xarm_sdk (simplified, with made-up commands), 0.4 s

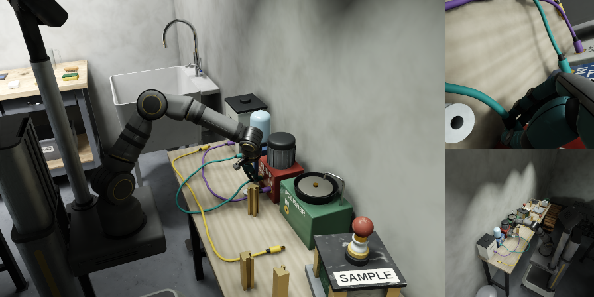R 523 19 50, 29 -18 -94, -6 98 -21, 14, tips 11 26 105, 18 51 106, 3 54 106. Base. Camera 126 -923 766, 25 83 -50, 95 -32 -5
arm.set_servo_cartesian([523.1, 18.9, 50.2, -167.5, 15.6, -173.3])
arm.set_gripper_position(145)
arm.move_thumb(10.7, 26.2, 104.5)
arm.move_index(17.5, 51.1, 105.9)
arm.move_middle(2.6, 54.0, 105.7)
base.move(0.0, 0.0, 0.0)

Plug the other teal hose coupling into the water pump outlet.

arm.set_servo_cartesian([521.7, 18.8, 50.2, -167.5, 15.5, -173.3])
arm.set_gripper_position(239)
arm.move_thumb(11.7, 20.4, 104.5)
arm.move_index(17.4, 58.3, 105.8)
arm.move_middle(2.6, 60.9, 105.7)
base.move(-0.2, 0.0, 0.0)
